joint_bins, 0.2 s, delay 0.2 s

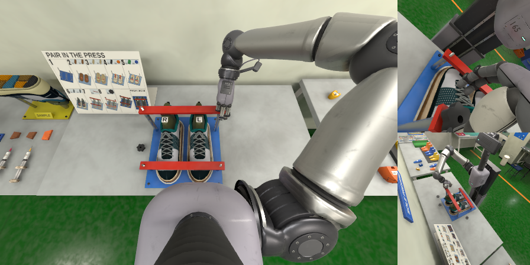R joints 132 28 40 98 -23 -86 -132, 389 -95 1025, 0 0 -100, -98 20 0, 56, tips 6 2 104, 20 71 105, 5 71 105, -9 34 55. Torso joints 792. Base. Head 0 66. Camera 112 -1 1442, 41 0 -91, 0 -100 0

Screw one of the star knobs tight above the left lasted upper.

123 121 131 117 131 126 128 162 128 130 128 128 128 128 128 128 128 128 128 128 128 128 128 128 128 128
